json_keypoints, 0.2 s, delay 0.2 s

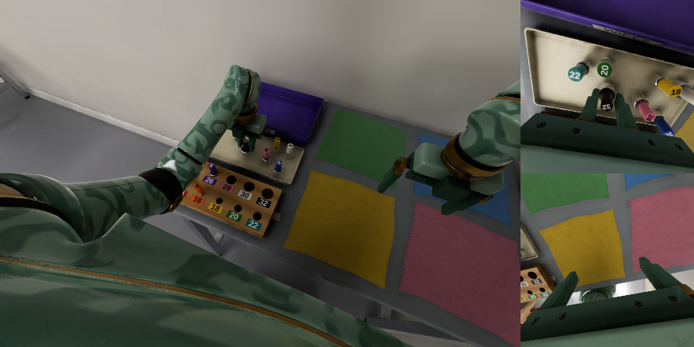R 412 -181 182, 0 0 -100, -1 -100 0, 110. L 496 232 45, -1 0 -100, 0 -100 0, 28. Base. Camera 122 27 578, 48 20 -86, 39 -92 0
{"right": {"points": [411.6, -180.9, 301.8, 412.1, -116.4, 181.5, 411.1, -246.4, 182.0]}, "left": {"points": [497.1, 232.3, 164.9, 496.1, 208.0, 44.9, 496.1, 256.5, 44.9]}, "base": [0.0, 0.0, 0.000]}

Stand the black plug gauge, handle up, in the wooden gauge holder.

{"left": {"points": [496.5, 232.4, 164.5, 495.5, 211.1, 44.5, 495.5, 253.6, 44.5]}, "base": [-0.1, 0.1, 0.000]}
